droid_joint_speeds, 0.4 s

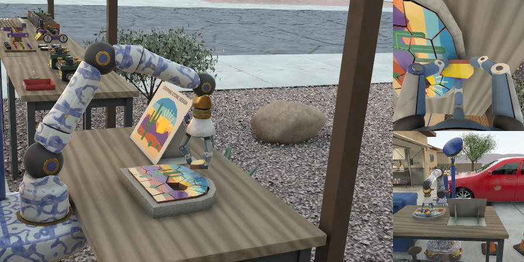R joints -15 26 -24 87 11 69 13, 546 -22 83, 0 0 -100, 91 -41 0, 47, tips 0 -29 146, 28 17 146, -28 17 146. Torso joints 415. Base. Camera -183 -1535 709, 41 86 -30, 91 -41 6

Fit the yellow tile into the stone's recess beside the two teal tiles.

[-0.06, -0.14, -0.16, 0.23, 0.01, -0.06, 0.59, 0.77, 0.000, 0.000, 0.000, -0.002, 0.003, 0.000, 0.000, 0.000, 0.000, 0.000, 0.000, 0.000, 0.000]
